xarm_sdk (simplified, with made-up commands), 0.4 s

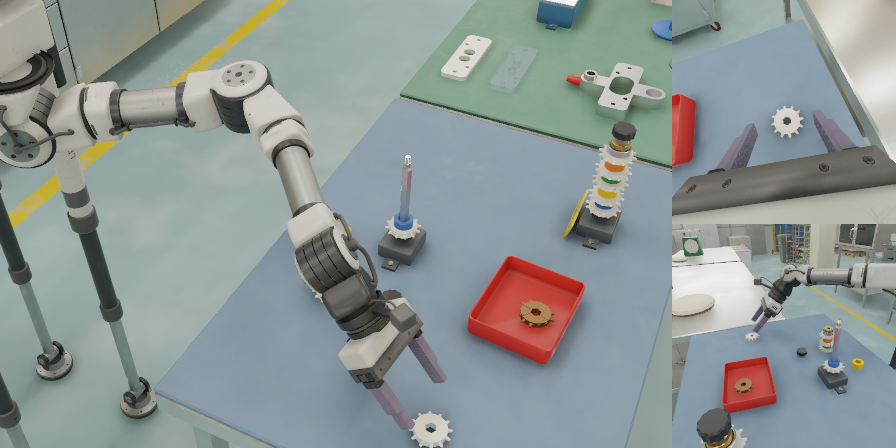R 976 -92 62, 65 -7 -75, -8 -100 2, 78. Camera 1188 -714 936, -36 66 -66, 88 47 0
arm.set_servo_cartesian([975.9, -92.1, 62.3, 178.8, -41.0, -4.0])
arm.set_gripper_position(603)

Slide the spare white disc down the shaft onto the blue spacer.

arm.set_servo_cartesian([989.0, -92.7, 34.5, 178.8, -41.0, -3.9])
